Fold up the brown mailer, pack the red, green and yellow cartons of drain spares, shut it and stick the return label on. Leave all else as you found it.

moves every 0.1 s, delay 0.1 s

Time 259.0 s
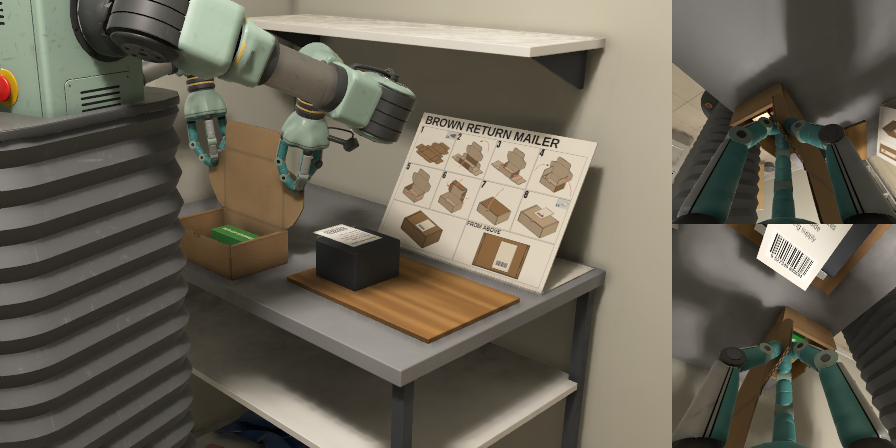C519 R480608622480596518428498431000t500489645i505503646m494503646e515557546 L434608671517597480572502569000t500509646i505495646m494495646e373564635

R495501496499514500500 L495501494500486501500
R493502495499522500500 L493501492500478501500i485513488m515513489
R490502494500530500500 L493501489500471500500e481518494
R487502493499537499500 L493501487501464500500e478521492
R484502494500541499500 L493502484501459500500e477522490
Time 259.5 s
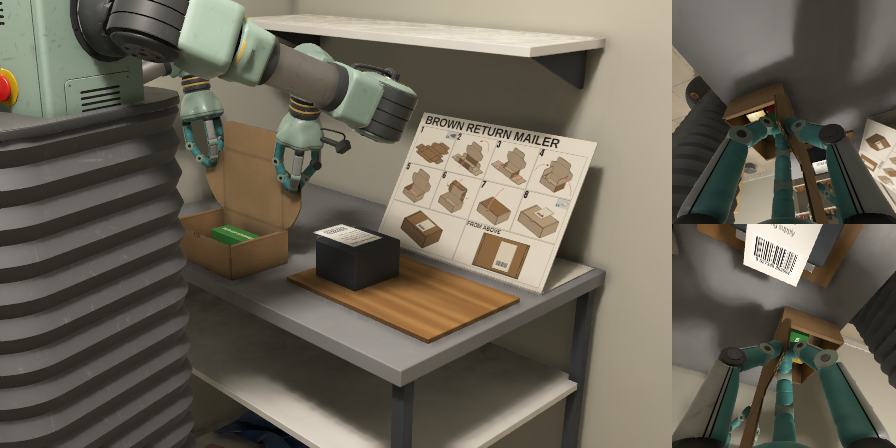C519 R479608621485597521414498448000t500490645i505503646m495504646e515556545 L432608670520597484555502583000t500509646i506496646m495495646e368568635

R482502495500544499500e492503511 L494502482501456499500m513514489e477522490
R480502497502545498500e489504515 L496502480501455498500e478521488
R478502499503545498500 L498502478502455496500t500483491i483509488m510515490e481521487
R477502500505545497500 L500502477502455495500e486521485
R477503502506545497500 L502503477502456494500e492521483
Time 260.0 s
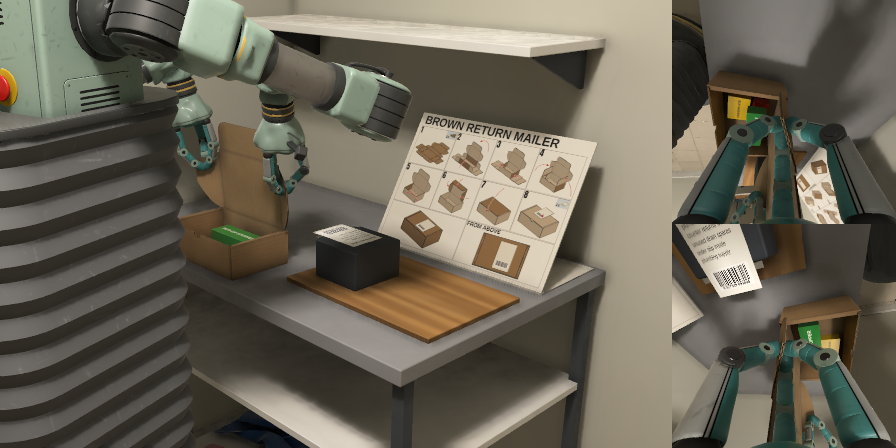C519 R473608619503596526400501508000t500489646i507501646m496504645e513556548 L430608664526597502496499600000t500510647i507498646m496495645e357577630

R478504503507544497500 L503504478502456493500e496521481
R479505504508543497500 L503505478502457491500e499523479
R481505504509540497500 L503505479502460490500e501524477
R484505503510536497500 L503506482502465490500i485510489m510514491e503523476
R487504503509529497500 L503504485502471491500
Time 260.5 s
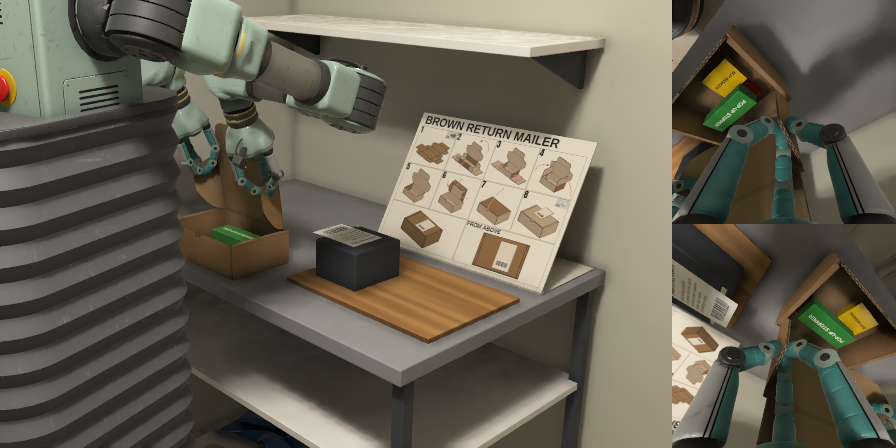C519 R465610620525593527424501565000t500489646i506501646m496503645e504556560 L430610656528593524438499578000t500510647i506497646m495496645e354586622

R491503502507522497500 L503503489502478493500
R494502501505513498500 L502503492501487495500
R497502499502505499500 L502502495500495498500t500482490m511515490
R500501498499496500500 L500501498499504501500
R503499497497488500500 L499499501499512503500
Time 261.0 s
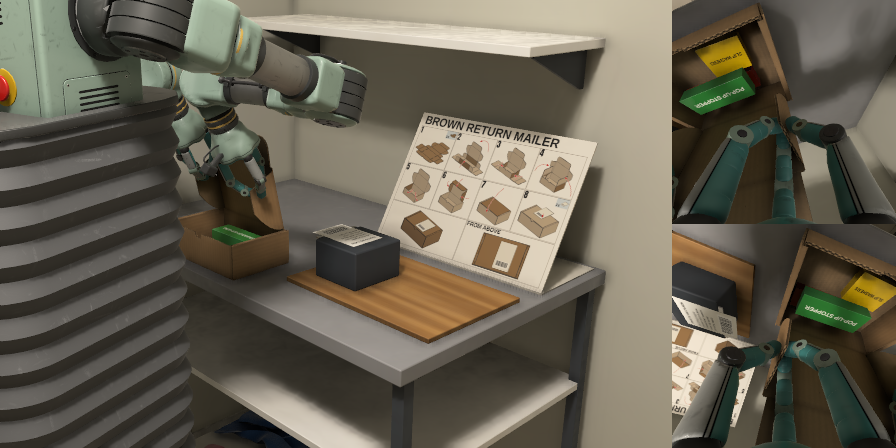C519 R462611621536589527446496584000t500489646i506501646m495503645e499555566 L431611653529589535418504557000t500510647i506497646m494496646e355592616

R506498495495479500500 L498498505499521506500
R510497494494471500500 L497497508500529507500
R512496493492465500500 L495497511500535508500i487510490m510515490e491482520
R514497493492461500500 L495497513500539508500e493482519
R514497494493461500500 L496497514501539507500e496483517
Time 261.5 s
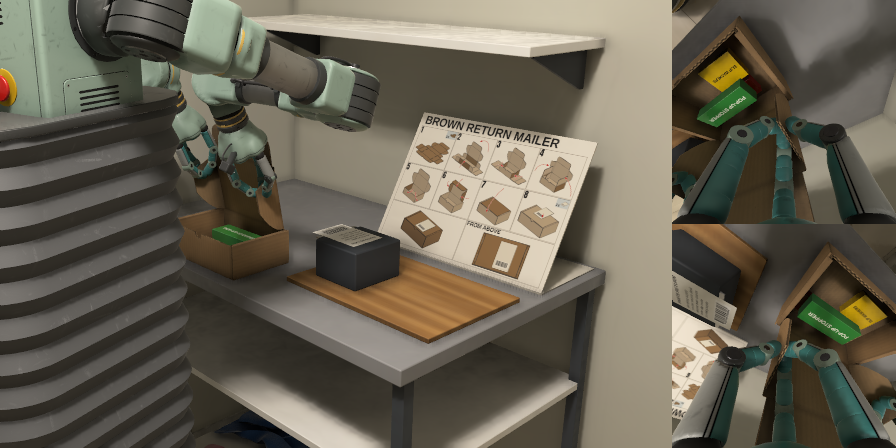C519 R464610620528591530424502565000t500489646i506502646m495503645e504556560 L430610656531591526439498579000t500510647i506497646m494497646e351587622

R513497495495464500500 L497497513501536505500e499485515
R510498496496470499500 L498498510501530504500e501488511
R508498497497478499500 L499498507501522503500
R505499498498485500500 L499498504501514502500
L499499502500507501500
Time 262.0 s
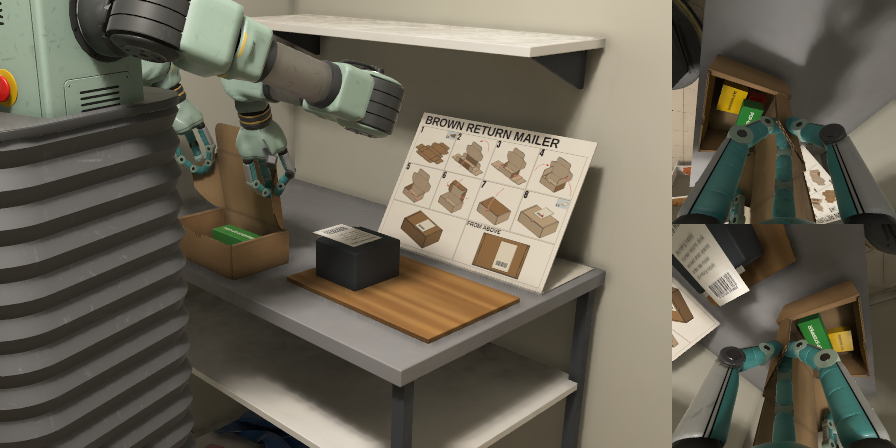C519 R469609618513594532402506521000t500489646i506502646m495503645e512556551 L429609660533594511483494598000t500510647i506497646m494497646e350581628

R500499499500497500500 L499499500500503500500
hold
Lt500481489i488510490
hold
Rt500511495i486493491m512492492 Lt500486492i491508493m507512493
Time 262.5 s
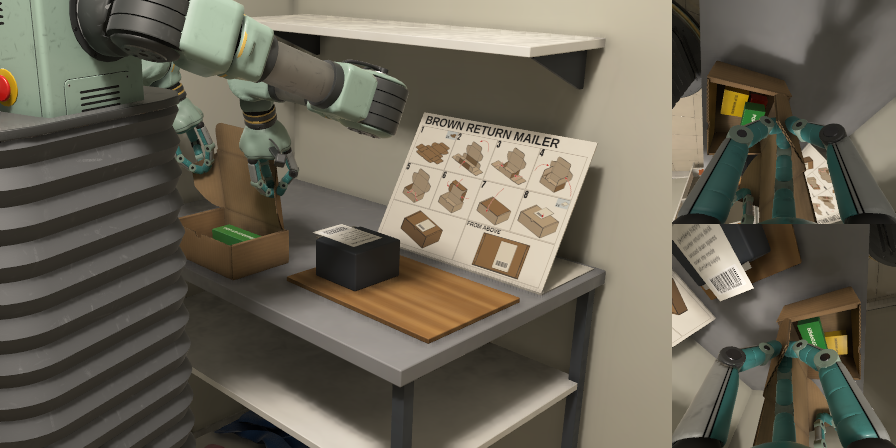C519 R470609618511594532401507515000t500489646i506502646m495504645e513556549 L428609661533594510490493599000t500510647i506497646m494497646e350580628

R499498499t500504498i495498497m504497497 L499498499t500495498i497503498m502504498
R499497498t500499500i501500500m499500500 L499497499t500501500i501500500m499500500
R499496498t500498500i502501500m498501500 L498496499t500502500i502499500m498499500
R499495497t500497500i503501500m497501500 L498495499t500503500i503499500m497499500
R499493497t500496499i503502499m497502499 L497492499t500504500i503498500m496499500
R499490496t500487500i513508500m488507500 L496489498t500512499i512493500m487494500
R498482493t500487501i514509501m486507501 L494482497t500513499i513492500m486492500
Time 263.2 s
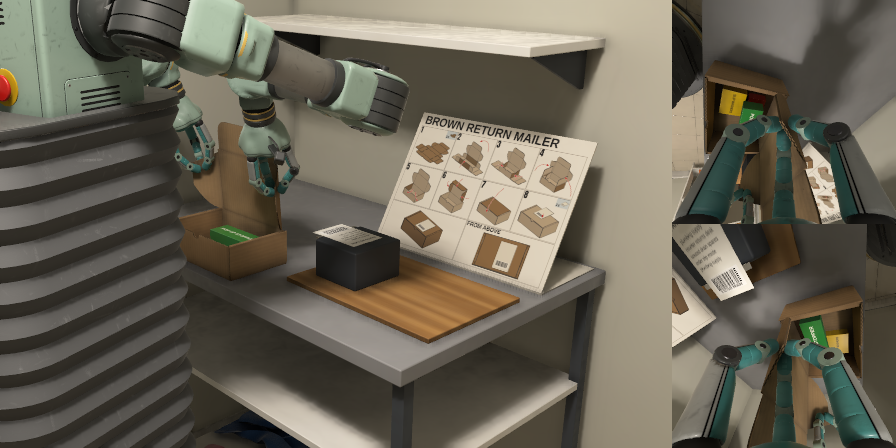C519 R469608618511594532401506515008t500484646i509504646m492506645e513555549 L428608661533594510490493599009t500515647i509495646m490495646e349579629

R497475491t500491501 L492475496t500509499m489493500
R497473490t500499500m493503501 L491473497t500503500
R497476491i502502500 L491475497
R498484494 L494484497
hold
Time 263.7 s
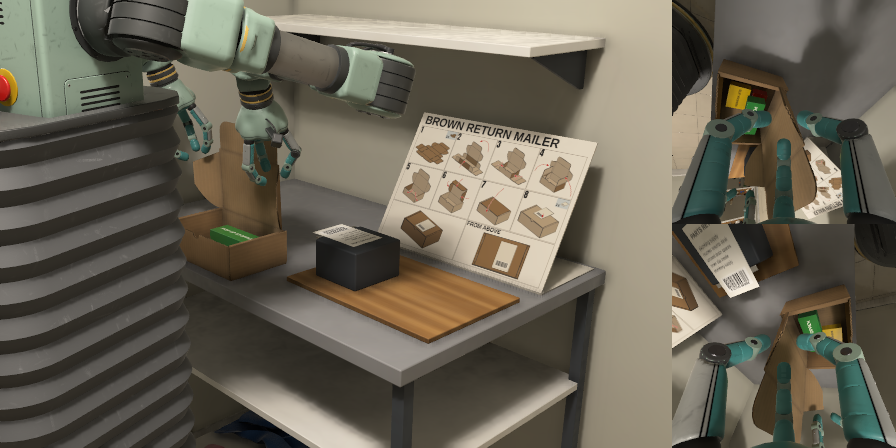C519 R469599614511594533401506515035t500474646i522512647m478512647e515549550 L425599660533594510490493599035t500526646i522487646m478487646e346574633

R499496498 Li501500500
L500498499
hold
hold
R498494498500496498500t500505500i496498500m504498500 L495498503498498502500t500509500i507495500m492496500e504497502
R496488497499492496500 L491498508495496505500t500517500i515491500m485492500e504492506
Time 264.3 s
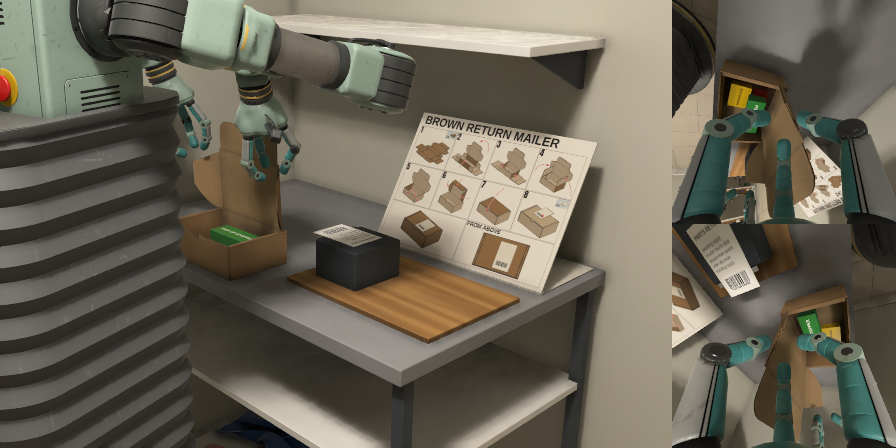C519 R468598614511594532401506515035t500474646i522513647m478513647e516547550 L424598660533594509490494599036t500526647i522487646m478487646e345573634

R494480496499486493500i496498500m504498500 L485497514492493507500t500518500i516491500m484491500
R492473496498482491500t500505500i495498500m504497500e498481512 L482497517491491509500i511494500
R490466496498476488500i496498500m504497500e498474514 L482497517491491509500
R487461497497472486500t500504500i496497500m504497500e495470518 L485497513493493507500
R486463505497471486500t500505500i496497500m505498500 L491498507496496504500
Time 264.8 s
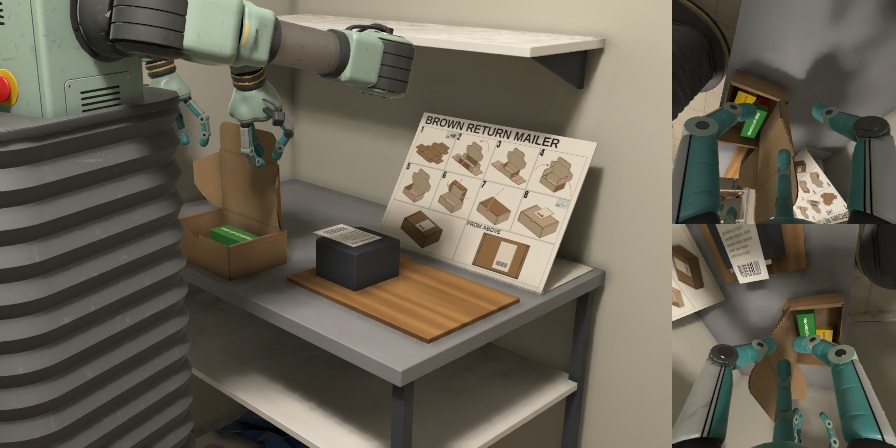C519 R466589613514593533402516494021t500482646i517510647m483509647e515540554 L419597665523597502480502598072t500545647i538478646m462478646e345566638

R484468516497471486500i496497500m505498500
R483476532496473488500t500504500i495498500m505498500
R481484545496475489500t500505500i495498500m505497500
R482490549496478491500i495497500m505497500
R484495546497482493500t500505500i495497500m505497500e471512527
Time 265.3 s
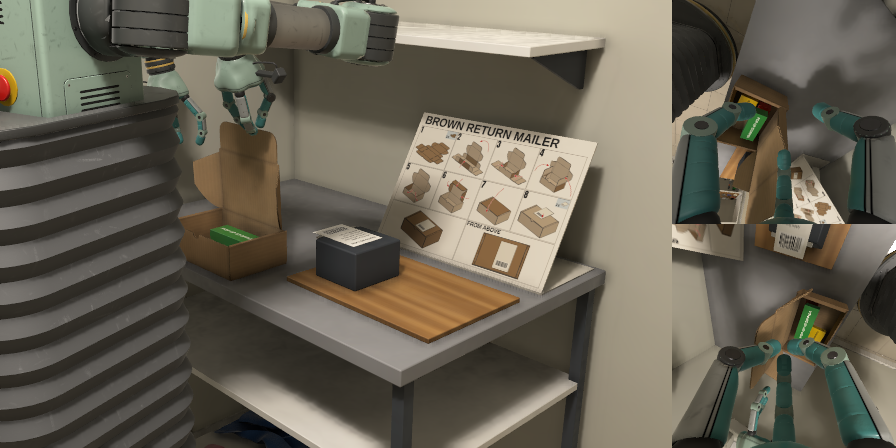C519 R460577622517592535417533455008t500488646i511506647m490506647e509531565 L416597667520598499477505597074t500545647i538478646m461478646e345564639

R488496536498486495500t500505500i495497499m505497499e475513521
R491498525499490496500t500505500i495497499
R495498514t500503498i495497497m505497497
Rt500504498i493496497m507496497
hold
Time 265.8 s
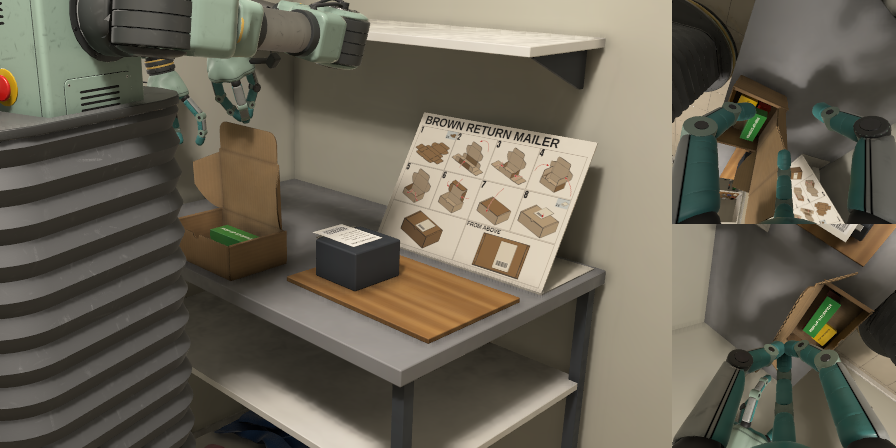C519 R454576637518592535431537438000t500493647i507504648m493504648e499533574 L416597667520598499477505597074t500545647i538478646m461478646e345564639

Rm507496497
L500498499
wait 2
R501498498
hold
R501497498
hold
R501498498
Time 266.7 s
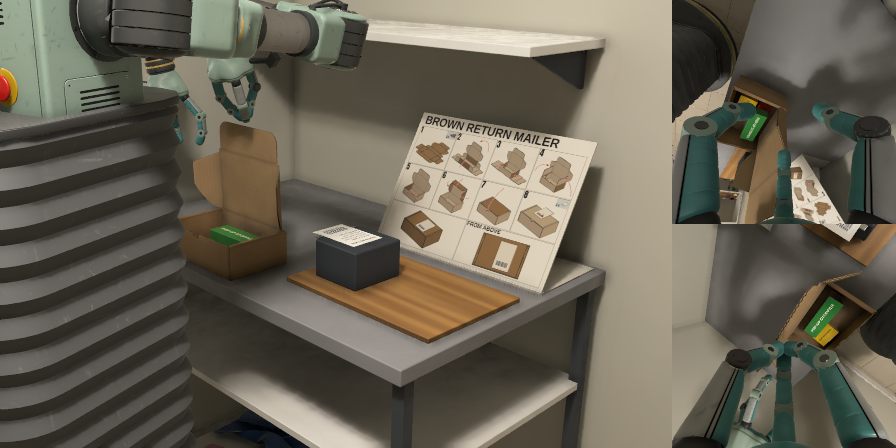C519 R454576638518592535431537438000t500492647i507503648m494503648e498534574 L416597668520598500477505597074t500545647i538478646m461478646e345564639

Rm506496496
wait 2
R503504501
R506510504
R507513505
R506513504
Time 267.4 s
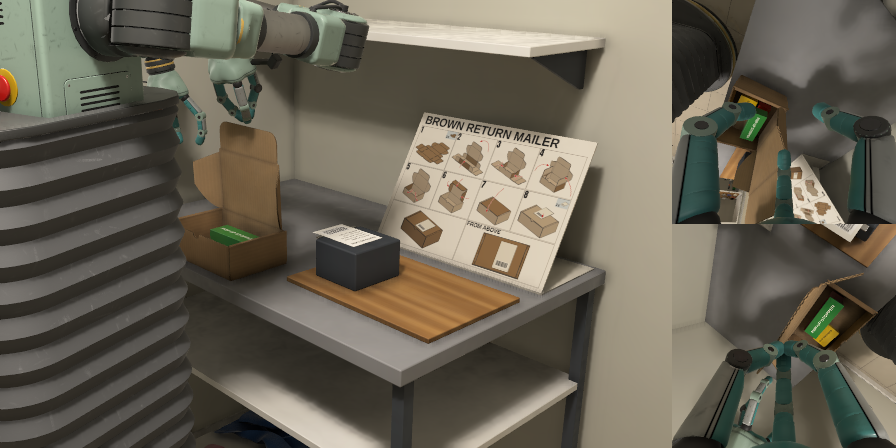C519 R455578638518592535431537438000t500492647i506503648m494503647e499535574 L416597668520598500477505597074t500545647i538478646m461478646e345564639

R502511500
R497509495i495497497
R492506490501500499500
R488504486502500499500
R485504484502500498500t500508496i490494494m510494494
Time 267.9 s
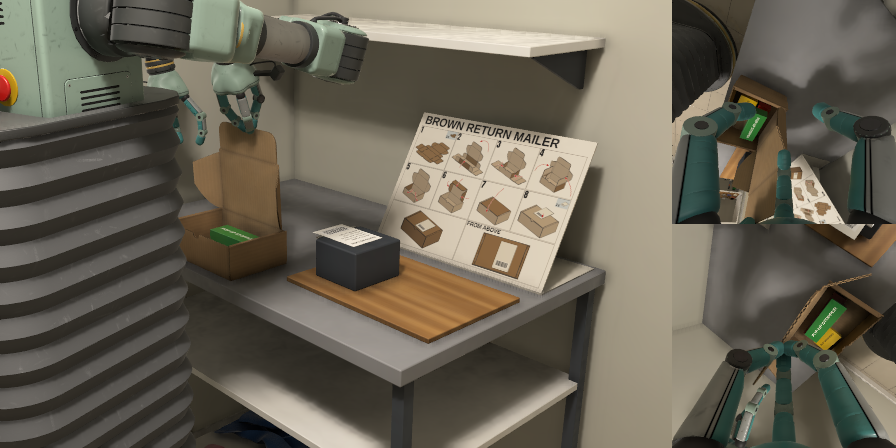C519 R456582639518592536431538438000t500492647i507503648m494503647e498539573 L416597668520598500477505597074t500545647i538478646m461478646e345564639

R484505483t500516490i480488484m520488484
R484506484501500498500t500524484i471483474m529483474
R485507484i472484475
R485508484501500499500t500516490i479488483m522488483
R485509483501500499500t500510494i486493490m514492490e494506503
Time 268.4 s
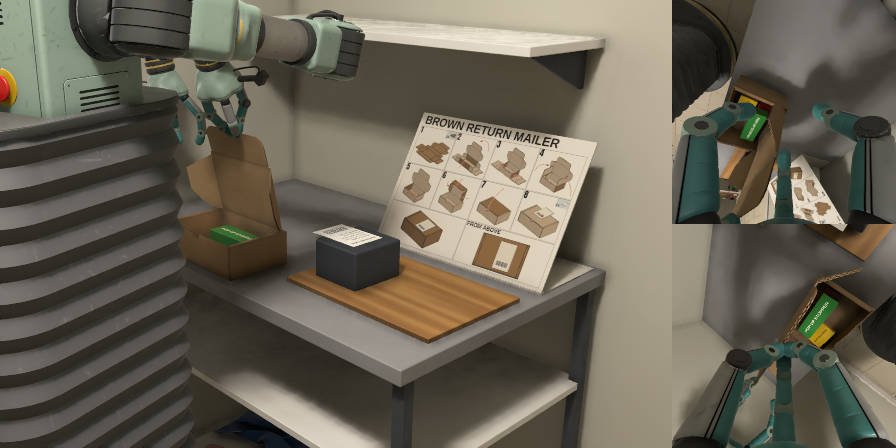C519 R450584633521590538432541439000t500494646i505503646m495503646e497538574 L416597667520598500477505597074t500545647i538478646m461478646e345564639

R485509484501500499500t500503498i495498497m506497497e493508503
R486510485501500499500t500501499i497499498m503499498
R487512486t500505497i492496495m508496495
R488514487500500499500t500513492i482490486m518490486
R490516488501500498500t500520486i473484476m527485476
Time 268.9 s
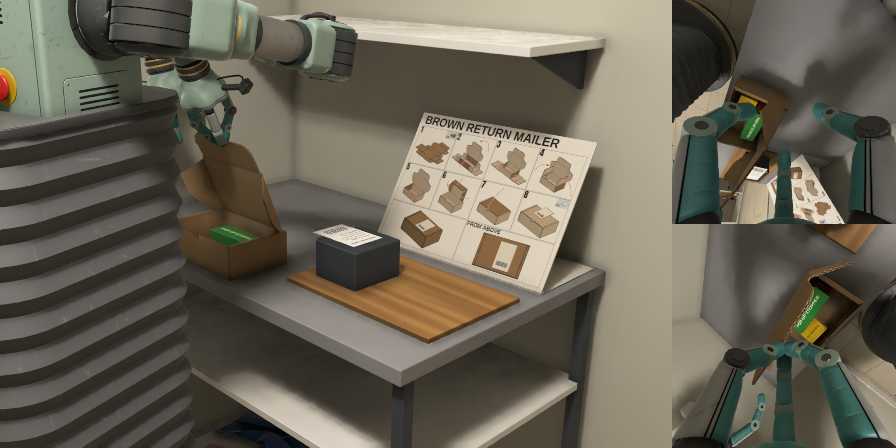C519 R443587627522589541433544440000t500493646i507504647m494504647e495539576 L416597667520598500477505597074t500545647i538478646m461478646e345564639

R492517490502501497500m526485476
R492519491502501497500t500518487i475485477
R493520491503501497500t500518488i474485477m526485477
R495521492504501496500t500492503i501500502m499500502
R495520493505501495500t500498500i497498497m503498497
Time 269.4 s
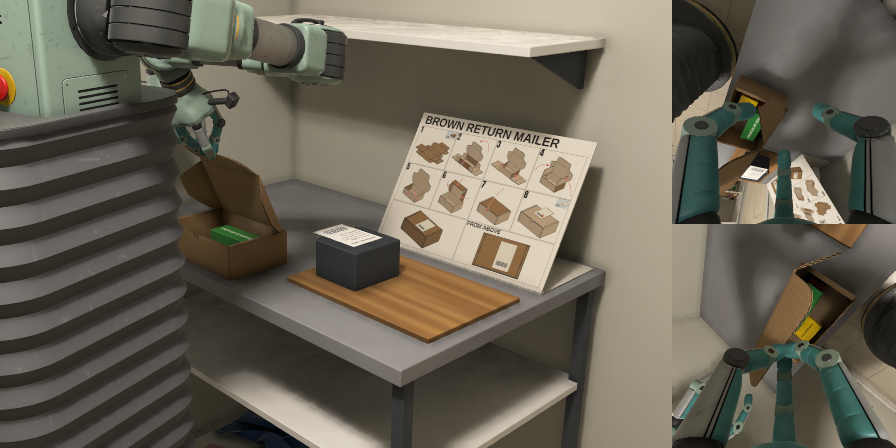C519 R439593623526586543435549442000t500494644i505503645m495503645e491542578 L416597667520598500477505597074t500545647i538478646m461478646e345564639

R496520494506501493500
R496520495508500492500t500502499i495498496m505497496e486519502
R498520496509501490500e485521502
R499520497510501490500t500502500i494498498e484520502
R500520498510501490500m506498498e485519501
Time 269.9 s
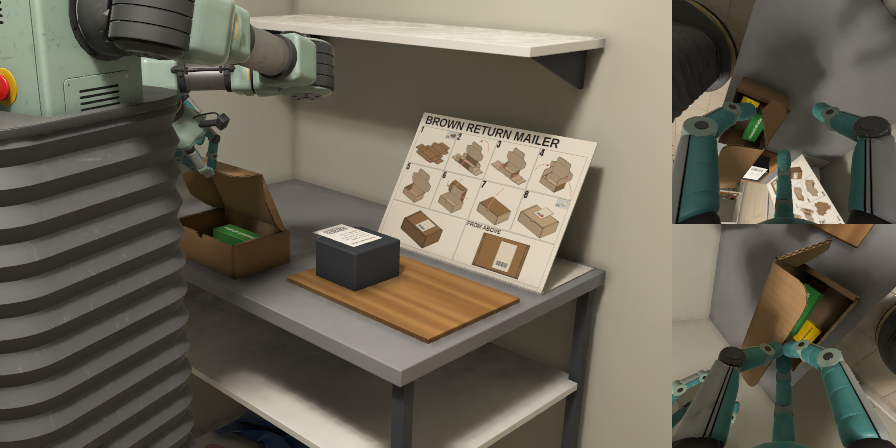C519 R438601622535579551440560448000t500491644i507503645m494503645e486548579 L416597667520598500477505597074t500545647i538478646m461478646e345564639

R502519500509501491500e488519499
R504518501509501491500t500503499m506497497
R505518503509501491500i494497497
R506517504510501490500t500504499i493497496m507496496
R507516504509501491500t500505498i492496495m508496495
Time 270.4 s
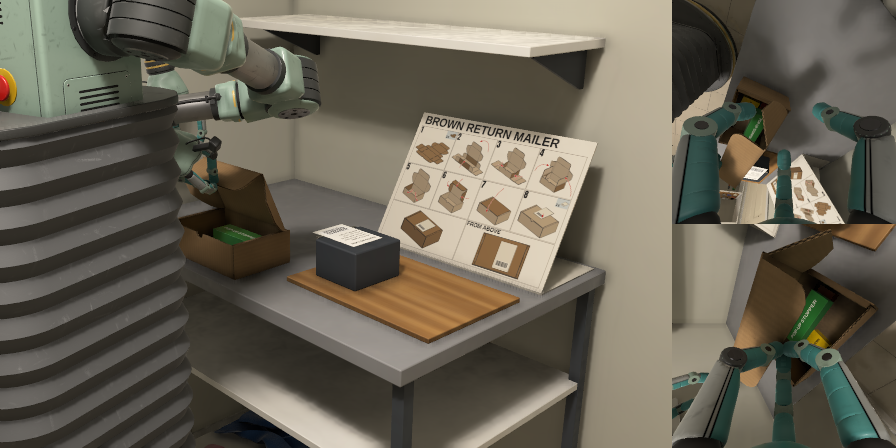C519 R439609623545565560448575458000t500491645i506503646m494503646e480555579 L416597668520598500477505597074t500545647i538478646m461478646e345564639

R506512503507500493500t500506497i491495494m509495494
R504507502504500496500i490495494m510495494
R500499498500500500500t500507496i489494493m511494493
R497491495495500505500t500508496i489494492m511494492
R495482493491499509500t500505497i491495494m509495494
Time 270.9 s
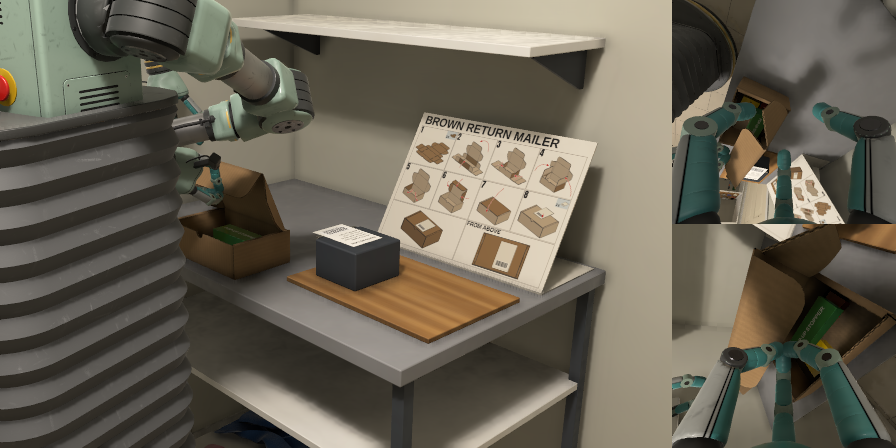C519 R441613625551556565455582465000t500492645i506502645m494503645e477560578 L416597668520598500477505597074t500545647i538478646m461478646e345564639

R495474493489499511500t500499500i499500499m501499499
R497470495488499512500
R500469498489499512500
R502469500490499511500t500501500i498499499m502499499
R504468502490499510500
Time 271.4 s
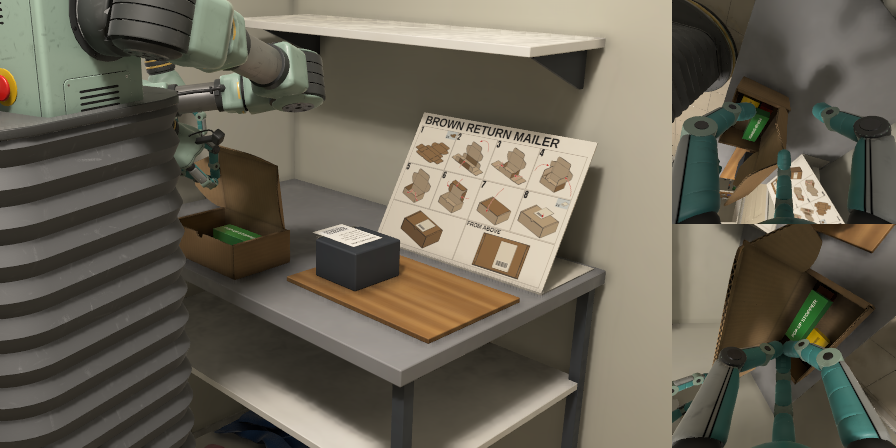C519 R439604623541572556444569453001t500490645i507503645m493503646e483550580 L416597668520598500477505597074t500545647i538478646m461478646e345564639

R503465501491499509500
R502462500491499509500
R500465498493499508500i497499499
R500470498494500506500m503499499
R499481498e505491499
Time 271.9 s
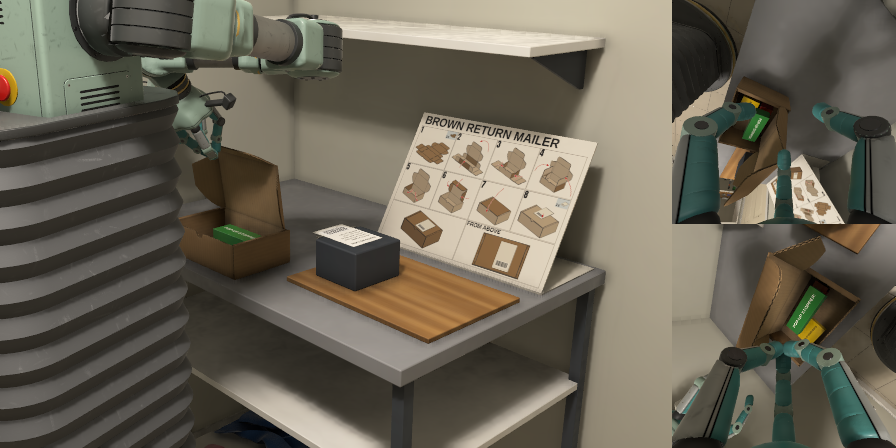C519 R440590623530583547437554444000t500490645i507503646m493503646e490538580 L416597668520598499477505597074t500545647i538478646m461478646e345564639

Re502500499
Ri497499499
Ri496499499m504499499
hold
Ri496499498m504498498
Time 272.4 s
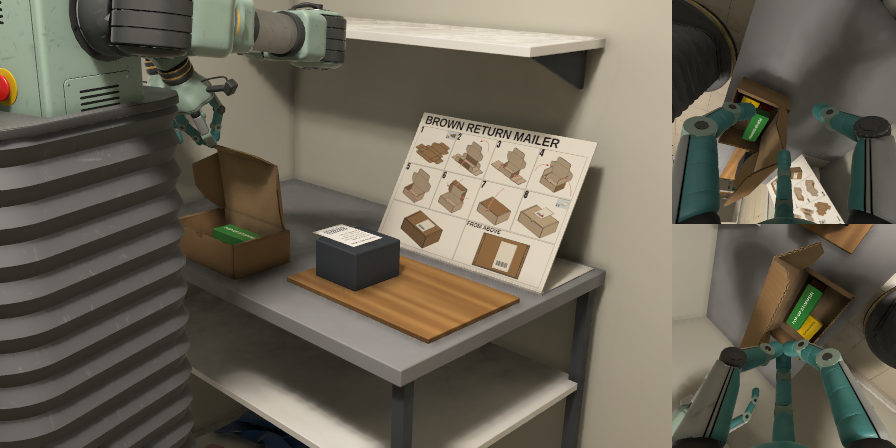C519 R439586623527586544435550443000t500490645i507503646m494503646e491535580 L416597668520598500477505597074t500545647i538478646m461478646e345564639

R502498498500501502500t500498501i499501499m500500499 L502498498498498500500
R505499499501504505500t500485502i513508501m487508501 L504497498496496499500
R509499499501508509500t500471502i525515501m476515501 L508496498492492497500
R514500499501513513500t500469501i530518501m470518501 L512495499488488495500
R518500500501517518500t500478499i523514500m477514500 L515494499483484493500
R521501500501522522500 L519493499478480491500
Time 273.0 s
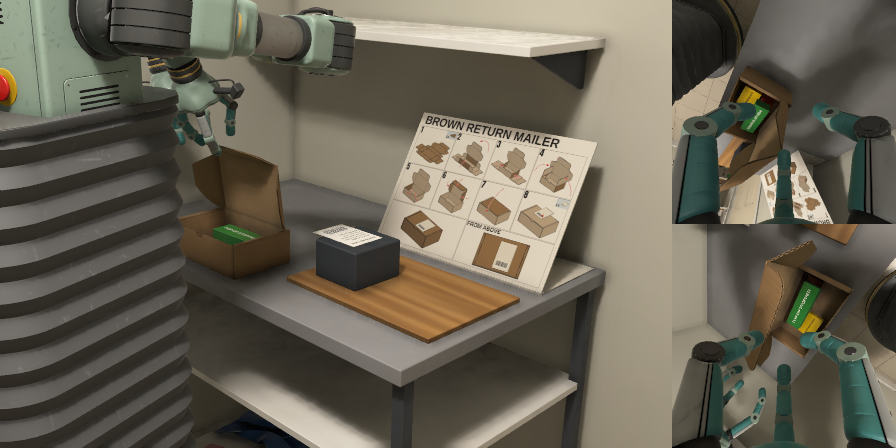C519 R442586623522588542424543450056t500461648i530517647m470517648e494537577 L419596667524597492468516593074t500545647i538478646m461478646e346563640

R524502500501525526500 L521492498475476490500
R525502500502528528500 L523491498472473489500
R526502500502530530500 L523491498472473488500
R525501500502530530500 L523491498473474489500
R525501500502530531500e522528459 L520492498476477490500e510510494
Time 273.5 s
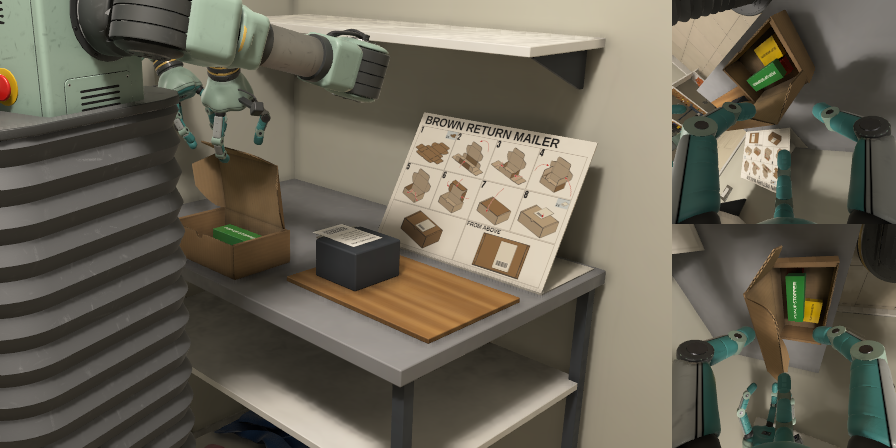C519 R452588624502592539401508485074t500455646i539523647m461523647e506545564 L429593667545584469444554563074t500545647i538478646m461478646e350562640

R524502499502530531500 L517493498480481492500
R524502499502530531500 L513495498485485493500
R524502499502530531500 L509496498489489495500
R525502500502530531500 L505497498494493497500
R525503500502531531500
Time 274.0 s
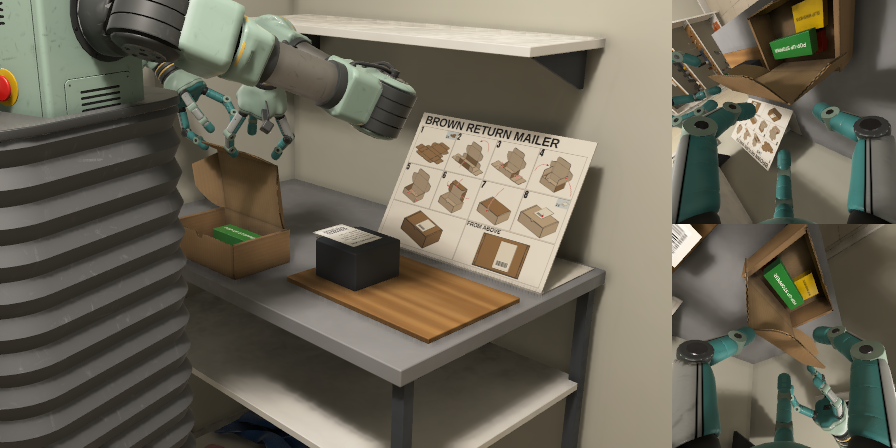C519 R461589625479587545411463528074t500455646i539523647m461523647e515555546 L436591666562569463439572533074t500545647i538478646m461478646e352566638

R525503500502530530500
R523503499502528528500
R522503499502525525500 L499498499500500500500
R519502499502521522500e498518474
R516501500501517517500e497515480
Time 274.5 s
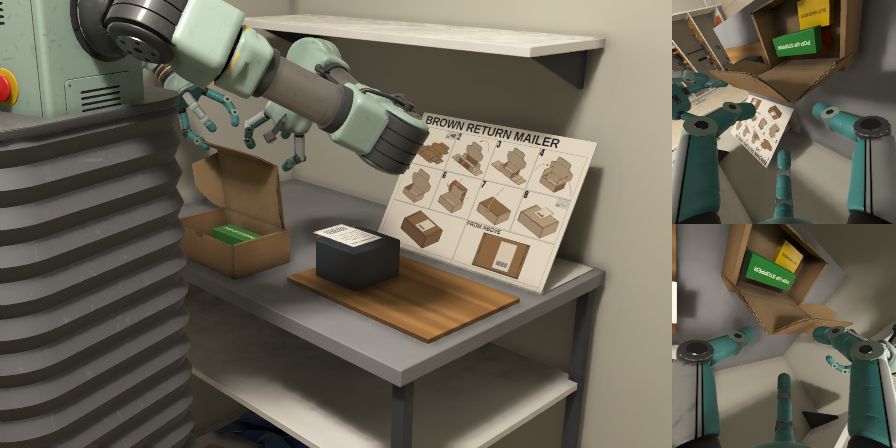C519 R471590625466574558452433557074t500455646i539523647m461523647e518564530 L436591666563568463439573530074t500545647i538478646m461478646e352567638

R511501500501512513500
R507500500501508508500
R503500499
R501499499500502501500 L500499499
hold
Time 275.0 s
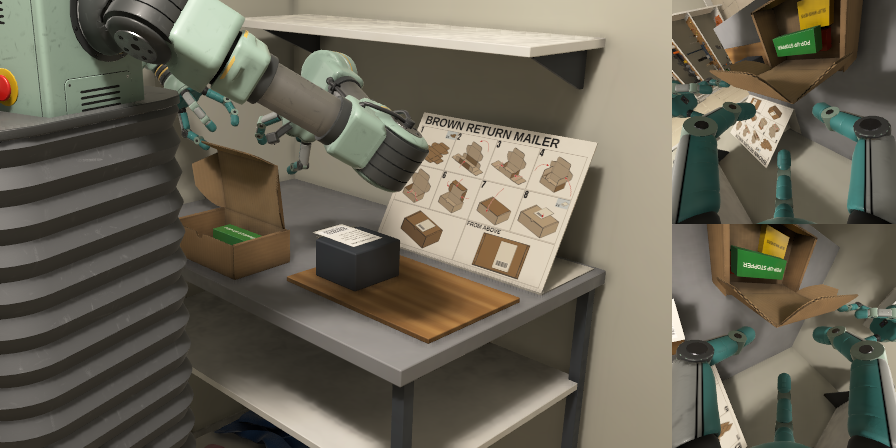C519 R476591626464568564471427561074t500455646i539523647m461523647e517568523 L436591666563568463439573530074t500545647i538478646m461478646e352567638

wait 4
R498499499
R497499500
hold
hold
hold
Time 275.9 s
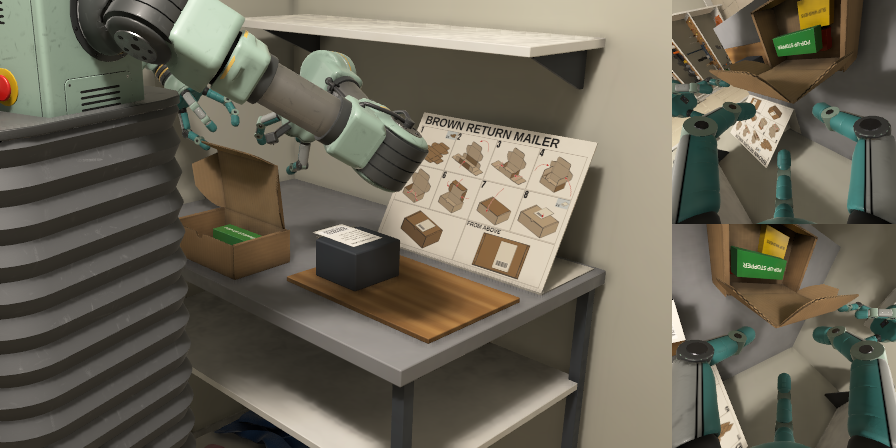C519 R475591626465568564471427562074t500455646i539523647m461523647e517568523 L436591666563568463439573530074t500545647i538478646m461478646e352567638

hold
R498504499500501501500 L499505498499499500500
R497511499499502501500 L499511497499498501500
R496516499498503502500 L499516496499497502500
R495516500497504502500 L500516495499496503500
R492513501495506502500 L501513491498494505500
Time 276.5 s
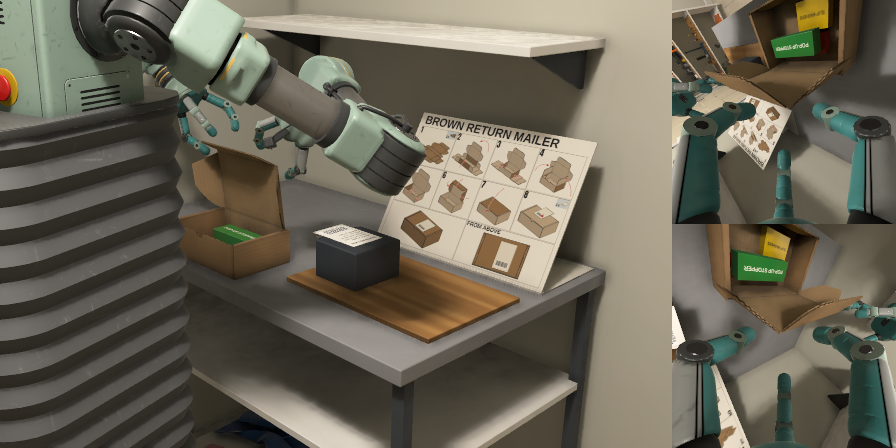C519 R475594626465568564473427563074t500455646i539523647m461523647e516570523 L436594666563568463438573529074t500545647i538478646m461478646e352568637

R489508502494507503500 L501509489497492506500
R490505501495508506500 L500505489494491505500
R491504499497508508500 L498505491491492504500
R491505498496507509500 L498504490491493504500
R489505500495505508500 L500504489492495505500
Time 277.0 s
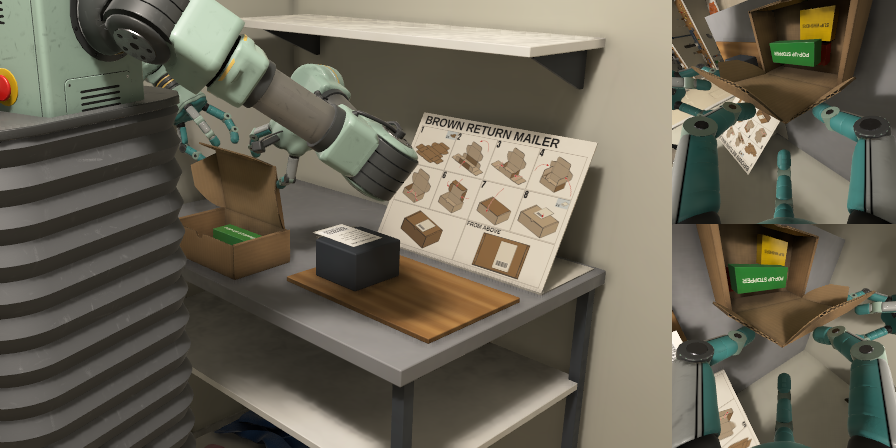C519 R471599627467571563485430570074t500455646i539523647m461523647e514573525 L436599663562571465430570517074t500545647i538478646m461478646e350571635

R486504502494502503500 L502504486498499507500
R484504503492498497500 L503504484503502508500
R483504503490495491500 L503504482510505509500
R483505503488494487500 L503505482513506511500t500499500
R484506501488493487500t500502501 L501506483513508511500
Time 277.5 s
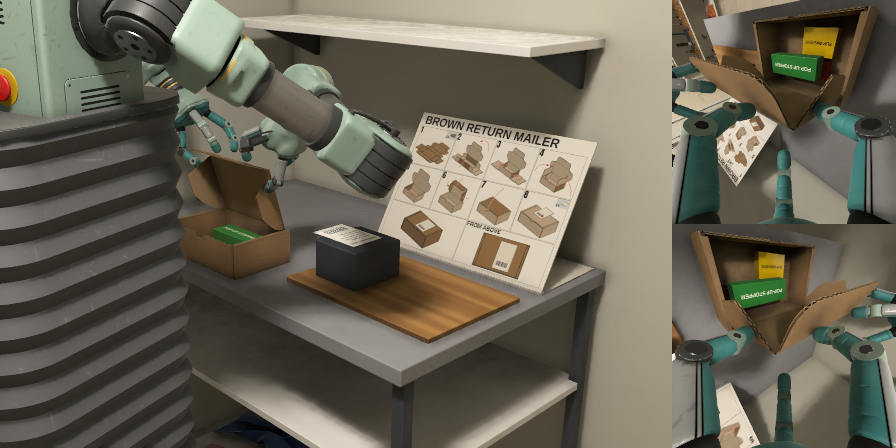C519 R466601627467576556487437577074t500454646i539523647m461523647e512572531 L437601657555576465423562515074t500546647i538478646m461478646e350571635

R485507499489492488500i500499500 L499507484511508510500
R486509496492492491500t500504500 L496509485509508508500t500498500i499501500m501500500
R486511494494492493500i497497499m504497499 L494511485507508506500t500494499i494504499m506503499
R486512492497492494500t500507499i492495499m508495499 L492512485506508503500t500493499i493505499m508504499
R486512491499492495500i493495499 L491513485505508501500
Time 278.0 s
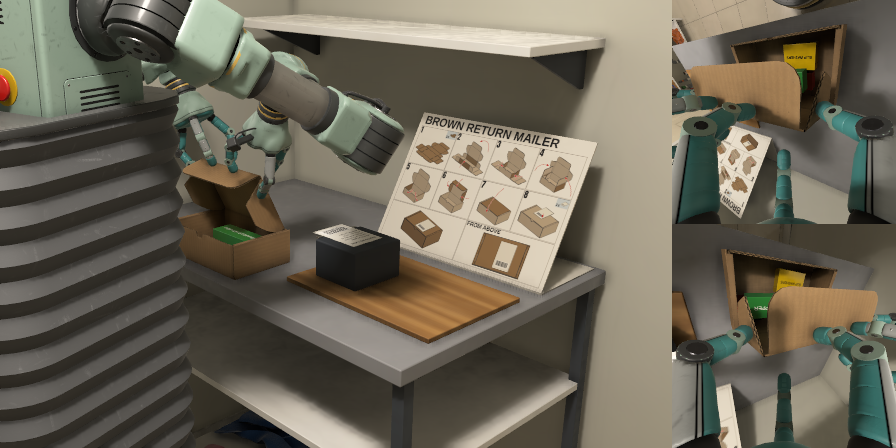C519 R460605626474587541470452582074t500453647i538523646m462522647e510567542 L436605652540588473418548533075t500548647i538478646m462478646e351570636

R487513490500492495500t500505499i495496499m504498499 L490513486505507499500
R488514490502493495500t500503499i498497500m499500500 L490514487505507498500i496504500m500501500e492516489
R488514490503493495500t500502499i500498500m497502500 L490514488505508497500t500496500i498503501m498499501
R489514490503492496500t500501500i501498501m496502501 L490515489504508497500t500498500i500502501m496498501
R490513490503492497500i501499500 L491514490503508497500
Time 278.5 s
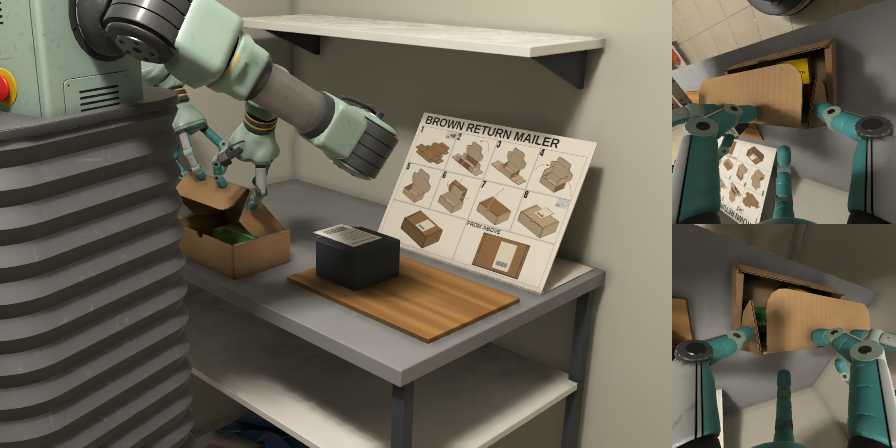C519 R455611622476589539457455578068t500453646i536522646m467519646e508570542 L431610646538589475423545545068t500547646i535478646m468482646e347575632

R492512491503492498500t500501500i501499500m497502500 L492512492502508497500t500498500i501501500m497498500
R495507494502494499500i501500500 L495508494501506498500t500499500m497498500
R497503496
L499501498
Li501501500
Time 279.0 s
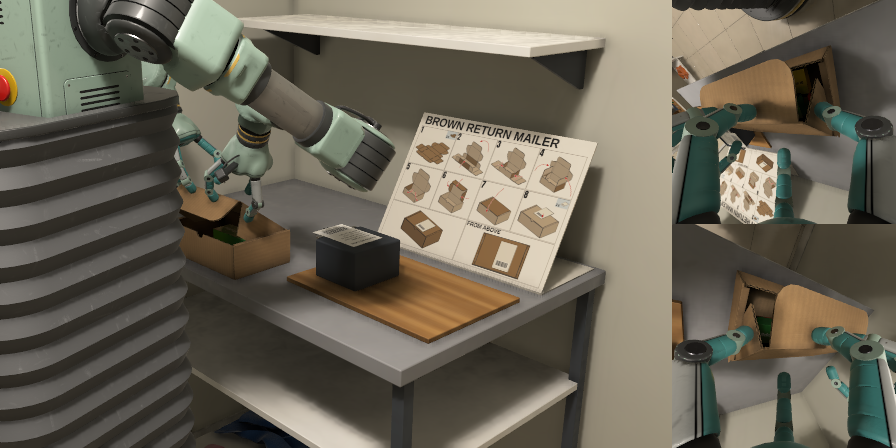C519 R452615619475589539448454572072t500453646i538522646m463521646e507573540 L429615644538588474429547553072t500547647i537477647m463479646e344578630

Rm499500500
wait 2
Li499501500
R501499499m501500500
Rt500502500i499499500
hold
Rm501499500
hold
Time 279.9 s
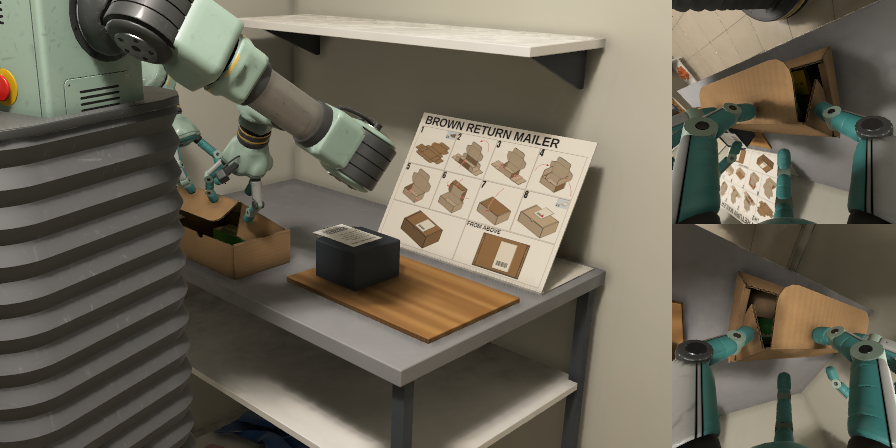C519 R452615619475589539448454572072t500454646i538522647m464521646e507573539 L429615644538588474430547554073t500547646i537477646m463478646e344578630

hold
R500497499501499500500t500505499i493496499m506497499 Lt500494499i492504498m506504499
R500496497503498501500t500506499i492495499m507496499e499504495
R499498493506495502500t500507499 Lt500494499i491505498m507504499
R499501489510492503500t500508499i494497499m505497499 Lt500494500i492505499
R498505486513489504500t500508500i496498500m504498500 Lt500493500m503502500
R498506485514487505500t500507500i495497500m504498500 Li492505499m502501500
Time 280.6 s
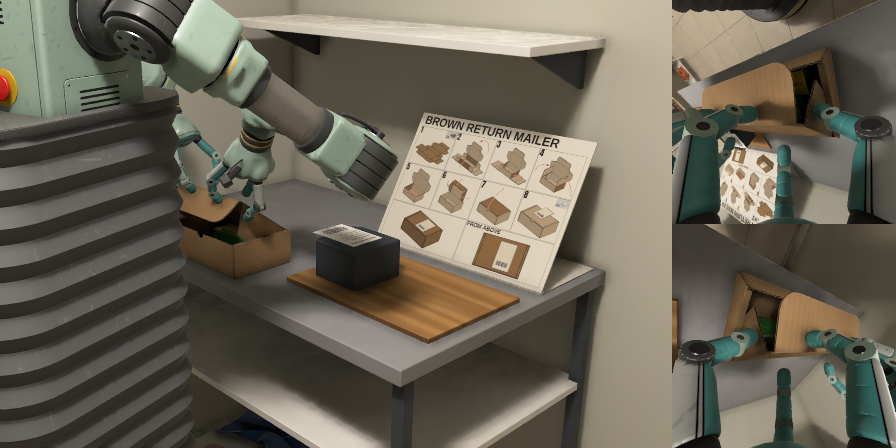C519 R452615617470585544445447565056t500460646i530518645m471517645e508576535 L428615644538588473430547554064t500544646i534478646m469483645e344578630

R498506487513489504500t500498501i506503501m493504502
R499504490510492503500t500495501 Li493504499
R498503495504495500500t500494501
R499501498500498498500t500496500 Lt500494499i495506499m501501500
Rt500499500 Lt500496499i497505500m500500501
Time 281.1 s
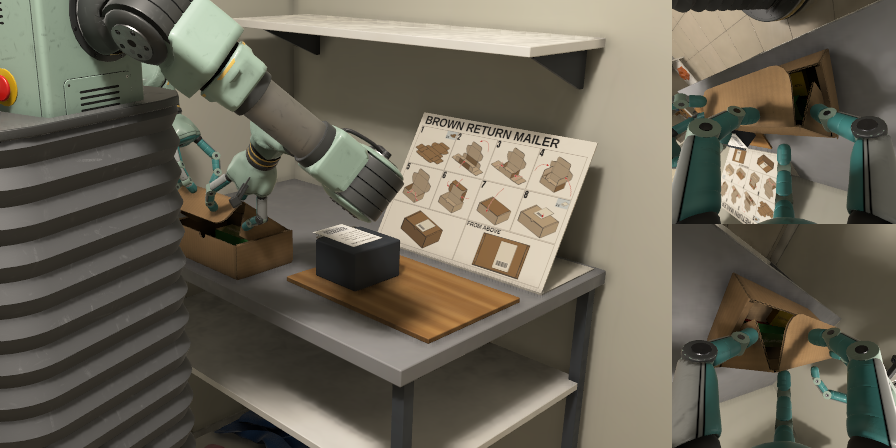C519 R452617613461577550440437549065t500458647i535520646m466520647e509580523 L429615643538588473430547554060t500542647i532479646m471483645e344578630

Rt500501500 Li498504501m498499501
Lt500498500i499503501m497498501
L500499499500500500500i500503500
R499499499499500499500 L500499498t500499500m498498500
R498500500498500498500 Lm498499500
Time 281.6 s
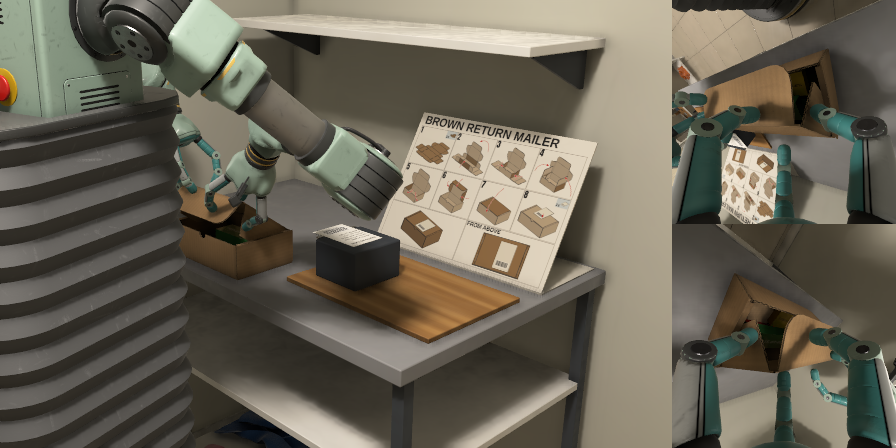C519 R451617613462578549439439550066t500458647i535520646m465520647e509579524 L429615644538588473430547553061t500542647i532479647m469482646e344578630

R498500501496500496500 L499497499501500500500i500502500
R498501502494501494500 L498495500i500501500
R498501503492501492500 L496490502
R498502504491502491500 L495484503
R499501504491502492500 L495477504t500501500i503499500m497498500
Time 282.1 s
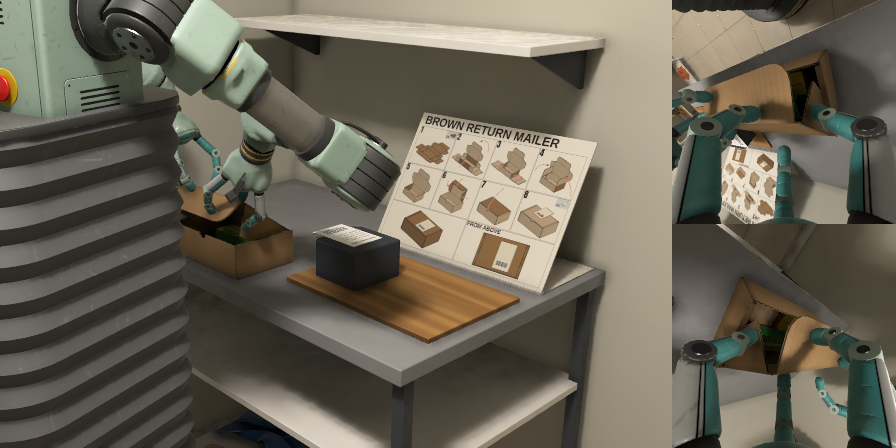C519 R451618614468584543435447555066t500458647i536521646m465520647e508578529 L428613644538589474430546554062t500541646i533480646m467481646e343577630

R499501503493502494500 L495472505501501500500t500501500
L498474507503504499500
R499501500498501498500 L501481510505509498500
R500500500 L503490514509515497500
L505496518512520496500
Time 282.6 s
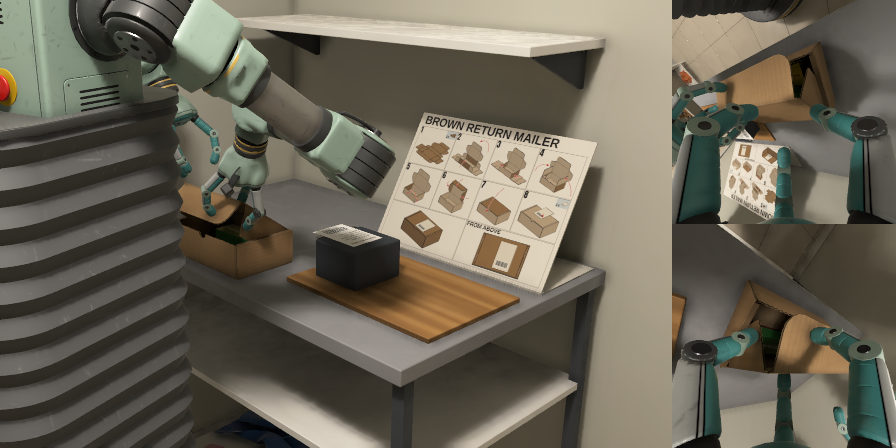C519 R451619615475589537433456560067t500458647i536520646m464521647e507575537 L427604647538589475434545560066t500541646i536479646m465480646e342572634

Ri499501501 L507499523516526495500e522501500
L509499528519532494500
Ri498501500m499500499 L512500530522536494500
L514501529523538494500
L520505522524538496500
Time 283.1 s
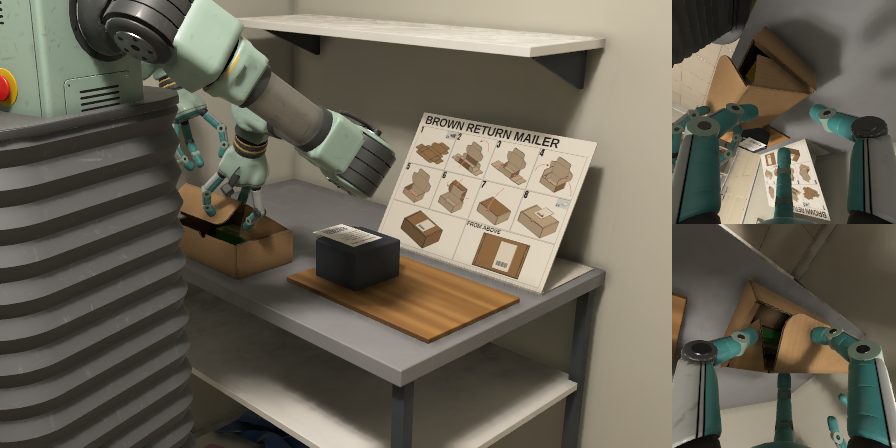C519 R451619615475589537433456560067t500458647i537521647m464521646e507575537 L431604659536592482469530590066t500541646i536479646m465480646e350571635

Ri497500500 L527509513524538498500
L536514502525538500500
L542517492526538502500
Rm501499501 L546519485526537503500
L546520482526536503500
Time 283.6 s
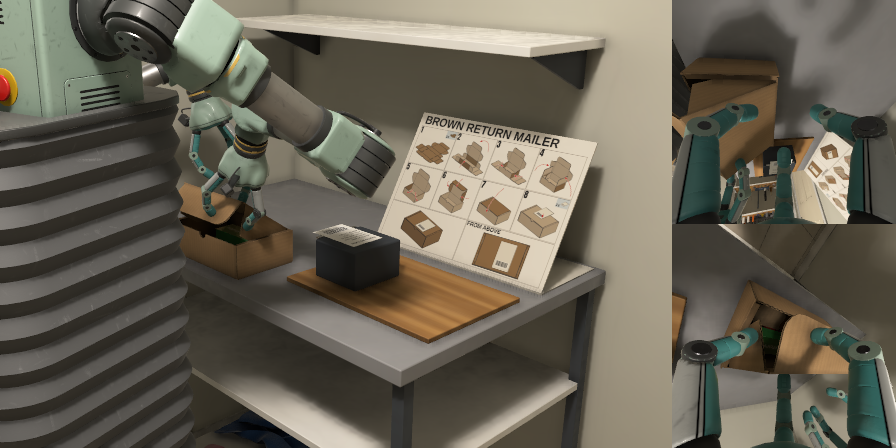C519 R451619615475589537433456560068t500458647i536521647m463521646e507575537 L444610663530595496525496597066t500541646i536479646m465480646e365572632

L541518483523532503500
Ri497499499 L536516486520528503500
L528516488516522502500
L523518488512516501500e519507486
Ri498498500 L517522487507510500500
